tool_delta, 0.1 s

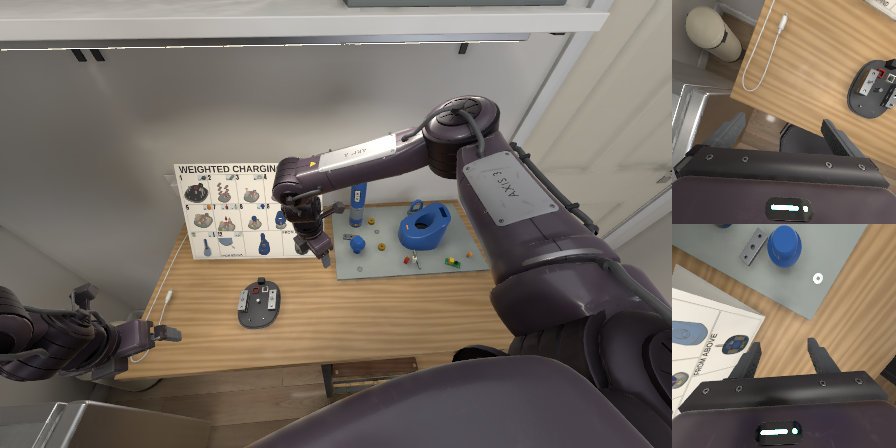R -48 575 397, 11 99 9, 61 0 -80, 67. L -388 538 141, -10 97 22, 92 0 40, 110. Base. Camera 672, 0 75 67, 100 0 0

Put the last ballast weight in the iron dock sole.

R516500500498496518503 L500500499 B500500500
